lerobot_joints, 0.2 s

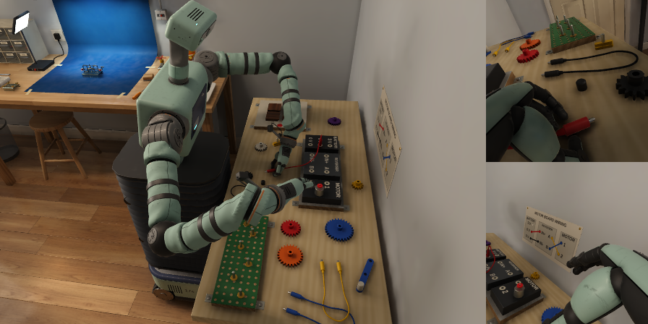R joints 25 65 25 98 140 -98 31, 471 -368 256, -2 62 -78, 88 39 28, 81, tips 13 -10 103, 18 89 104, 3 90 105. L joints 90 44 -98 101 136 -35 -13, 385 -19 2, -46 -11 -88, -23 97 0, 14, tips 14 -21 91, 15 -58 92, 5 -37 62. Torso joints 188. Base. Camera 494 -1025 907, -17 75 -64, 98 17 -6
{"right_j1.pos": 24.8, "right_j2.pos": 65.4, "right_j3.pos": 25.5, "right_j4.pos": 98.0, "right_j5.pos": 140.2, "right_j6.pos": -98.1, "right_j7.pos": 30.5, "right_grip.pos": 100, "right_thumb_x.pos": 12.6, "right_thumb_y.pos": -10.3, "right_thumb_z.pos": 103.3, "right_index_x.pos": 17.8, "right_index_y.pos": 89.0, "right_index_z.pos": 104.3, "right_middle_x.pos": 3.4, "right_middle_y.pos": 89.6, "right_middle_z.pos": 105.3, "left_j1.pos": 89.9, "left_j2.pos": 44.0, "left_j3.pos": -97.7, "left_j4.pos": 101.4, "left_j5.pos": 135.8, "left_j6.pos": -34.7, "left_j7.pos": -13.0, "left_grip.pos": 18, "left_thumb_x.pos": 14.2, "left_thumb_y.pos": -20.6, "left_thumb_z.pos": 90.5, "left_index_x.pos": 14.6, "left_index_y.pos": -58.4, "left_index_z.pos": 91.7, "left_middle_x.pos": 5.3, "left_middle_y.pos": -36.7, "left_middle_z.pos": 62.1, "t1.pos": 188.2, "forward.pos": 0.0, "left.pos": 0.0, "turn_left.pos": 0.0}

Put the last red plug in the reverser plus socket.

{"right_j1.pos": 24.8, "right_j2.pos": 65.4, "right_j3.pos": 25.5, "right_j4.pos": 98.0, "right_j5.pos": 140.2, "right_j6.pos": -98.1, "right_j7.pos": 30.5, "right_grip.pos": 100, "right_thumb_x.pos": 12.6, "right_thumb_y.pos": -10.3, "right_thumb_z.pos": 103.3, "right_index_x.pos": 17.8, "right_index_y.pos": 89.0, "right_index_z.pos": 104.3, "right_middle_x.pos": 3.4, "right_middle_y.pos": 89.6, "right_middle_z.pos": 105.3, "left_j1.pos": 89.8, "left_j2.pos": 43.9, "left_j3.pos": -97.7, "left_j4.pos": 101.3, "left_j5.pos": 135.6, "left_j6.pos": -34.6, "left_j7.pos": -13.1, "left_grip.pos": 10, "left_thumb_x.pos": 14.2, "left_thumb_y.pos": -25.6, "left_thumb_z.pos": 90.5, "left_index_x.pos": 14.6, "left_index_y.pos": -53.4, "left_index_z.pos": 91.7, "left_middle_x.pos": 5.3, "left_middle_y.pos": -36.8, "left_middle_z.pos": 61.5, "t1.pos": 188.1, "forward.pos": 0.0, "left.pos": 0.0, "turn_left.pos": 0.0}
